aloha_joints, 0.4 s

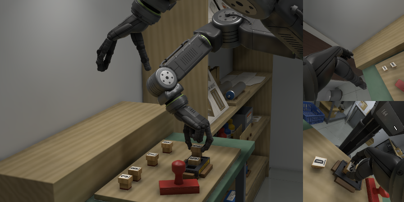R joints 104 25 -123 91 138 -80 -122, 418 -99 80, 0 0 -100, -98 18 0, 24, tips 12 20 104, 19 56 105, 5 56 105, -8 35 48, -18 33 44. L joints 138 35 -118 102 95 -67 63, 542 129 339, 0 0 -100, -100 0 0, 81, tips 13 10 103, 18 -89 104, 3 -90 105, -11 -90 102, -24 -88 86. Torso joints 688. Base. Camera 237 1081 506, 24 -94 -24, -97 -25 -3
[2.413, 0.618, -2.062, 1.775, 1.659, -1.173, 1.099, 1.00, 0.013, 0.010, 0.103, 0.018, -0.089, 0.104, 0.003, -0.090, 0.105, -0.011, -0.090, 0.102, -0.024, -0.088, 0.086, 1.815, 0.432, -2.147, 1.590, 2.414, -1.400, -2.123, 0.30, 0.012, 0.020, 0.104, 0.019, 0.056, 0.105, 0.005, 0.056, 0.105, -0.008, 0.035, 0.048, -0.018, 0.033, 0.044, 0.688, 0.000, 0.000, 0.000]

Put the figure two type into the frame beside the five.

[2.413, 0.618, -2.062, 1.775, 1.659, -1.172, 1.099, 1.00, 0.013, 0.010, 0.103, 0.018, -0.089, 0.104, 0.003, -0.090, 0.105, -0.011, -0.090, 0.102, -0.024, -0.088, 0.086, 1.809, 0.429, -2.149, 1.589, 2.408, -1.393, -2.125, 0.12, 0.014, 0.037, 0.100, 0.019, 0.048, 0.103, 0.005, 0.048, 0.102, -0.008, 0.034, 0.048, -0.018, 0.034, 0.044, 0.688, 0.000, 0.000, 0.000]
